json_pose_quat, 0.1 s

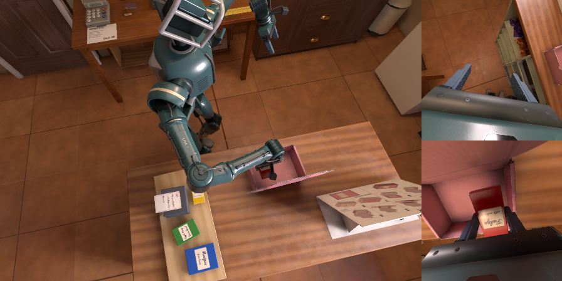R 481 -263 978, 2 -1 -100, -83 -55 -1, 54. L 369 265 1172, 50 0 -87, 0 -100 0, 88. Base. Camera 362 -617 1984, -14 37 -92, 95 31 -2
{"right": {"position": [0.481, -0.263, 0.978], "rotation": [0.001, -0.882, 0.472, -0.008], "gripper": 0.054}, "left": {"position": [0.369, 0.265, 1.172], "rotation": [0.000, -0.966, 0.000, -0.260], "gripper": 0.088}, "base": [0.000, 0.000, 0.000]}

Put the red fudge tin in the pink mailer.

{"right": {"position": [0.490, -0.269, 0.919], "rotation": [0.001, -0.876, 0.482, -0.006], "gripper": 0.047}, "left": {"position": [0.368, 0.265, 1.172]}}
